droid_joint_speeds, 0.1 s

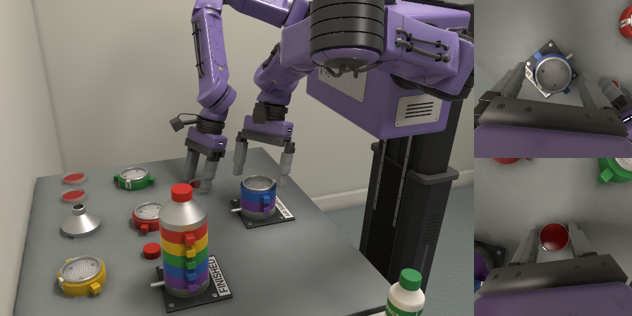R joints 115 24 42 118 60 46 64, 450 -74 823, 29 13 -95, 41 -91 0, 54. L joints 111 22 64 130 55 94 119, 347 72 892, 23 21 -95, 66 -75 0, 94. Torso joints 731. Base. Camera 654 843 1331, -28 -86 -43, -95 31 0

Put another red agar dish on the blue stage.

[0.22, -0.03, 0.00, 0.09, 0.22, -0.02, -0.04, 0.45, 0.25, 0.45, -0.18, 0.29, -0.14, -0.29, -0.65, 0.00, -0.001, 0.000, 0.000, 0.00]
